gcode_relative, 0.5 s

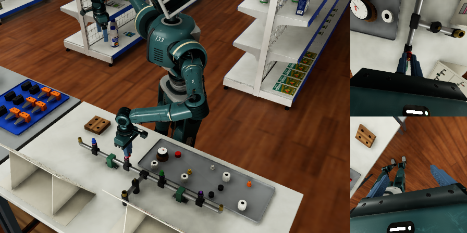R 300 -296 1226, 0 0 -100, 0 -100 0, 110. L 417 365 987, 0 -1 -100, 84 55 0, 12. Base. Camera 721 1441 2127, -34 -68 -65, -90 44 1

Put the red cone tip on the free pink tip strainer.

T2 G91 G1 X6.0 Y-10.0 Z-15.4 A0.0 B0.0 C0.0 S9.0
